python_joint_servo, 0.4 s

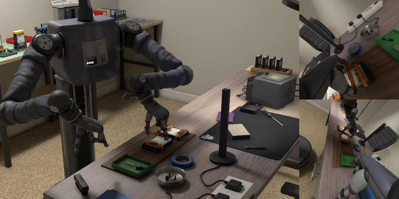R joints 39 43 -21 91 -96 92 129, 528 -267 114, 0 0 -100, 23 97 0, 67, tips 15 -10 124, 15 100 126, 6 44 74, -10 40 66, -22 39 59. L joints 59 21 -77 109 25 -104 93, 506 43 62, 0 0 -100, -95 -32 0, 53, tips 15 -1 125, 16 -93 127, 6 -45 63, -10 -43 55, -22 -42 51. Torso joints 622. Base. Camera 1704 -905 798, -74 57 -36, 61 79 -1
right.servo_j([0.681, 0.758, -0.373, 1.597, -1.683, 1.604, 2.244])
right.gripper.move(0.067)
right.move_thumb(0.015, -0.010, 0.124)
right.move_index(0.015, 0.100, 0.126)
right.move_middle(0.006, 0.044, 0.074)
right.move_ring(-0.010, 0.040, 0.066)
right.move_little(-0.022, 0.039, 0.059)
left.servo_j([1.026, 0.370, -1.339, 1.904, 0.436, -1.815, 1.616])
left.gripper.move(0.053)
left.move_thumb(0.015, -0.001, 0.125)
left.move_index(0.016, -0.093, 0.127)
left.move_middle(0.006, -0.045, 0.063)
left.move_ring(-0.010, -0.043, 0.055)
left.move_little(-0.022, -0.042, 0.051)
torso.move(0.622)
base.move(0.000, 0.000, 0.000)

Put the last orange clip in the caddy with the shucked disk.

right.servo_j([0.680, 0.758, -0.373, 1.596, -1.684, 1.603, 2.243])
right.move_index(0.015, 0.104, 0.124)
right.move_little(-0.021, 0.040, 0.059)
left.servo_j([0.998, 0.495, -1.352, 1.988, 0.433, -1.768, 1.619])
left.gripper.move(0.038)
left.move_thumb(0.017, -0.040, 0.121)
left.move_index(0.018, -0.055, 0.125)
left.move_ring(-0.011, -0.043, 0.055)
left.move_little(-0.021, -0.042, 0.051)
